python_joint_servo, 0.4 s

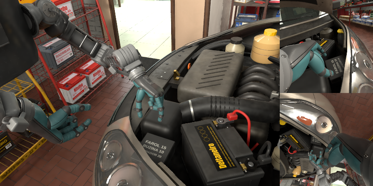R joints 78 62 -75 121 -77 55 -13, 490 -76 1019, 33 93 -16, -15 -12 -98, 17, tips 15 25 124, 16 69 125, 6 43 74, -10 40 66. L joints 20 35 -26 117 32 -68 46, 547 138 857, 10 -38 -92, -99 1 -11, 40, tips 15 -9 124, 15 -84 126, 7 -43 74, -10 -40 66. Torso joints 268. Camera 830 -363 1367, -43 69 -58, 88 46 -10
right.servo_j([1.366, 1.077, -1.306, 2.106, -1.350, 0.964, -0.231])
right.gripper.move(0.017)
right.move_thumb(0.015, 0.025, 0.124)
right.move_index(0.016, 0.069, 0.125)
right.move_middle(0.006, 0.043, 0.074)
right.move_ring(-0.010, 0.040, 0.066)
left.servo_j([0.345, 0.603, -0.453, 2.048, 0.552, -1.191, 0.794])
left.gripper.move(0.040)
left.move_thumb(0.015, -0.009, 0.124)
left.move_index(0.015, -0.084, 0.126)
left.move_middle(0.007, -0.043, 0.074)
left.move_ring(-0.010, -0.040, 0.066)
torso.move(0.268)

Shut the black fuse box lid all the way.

right.move_index(0.016, 0.070, 0.125)
left.servo_j([0.286, 0.752, -0.238, 2.176, 0.828, -1.208, 0.798])
left.move_index(0.014, -0.084, 0.126)
left.move_middle(0.006, -0.043, 0.074)
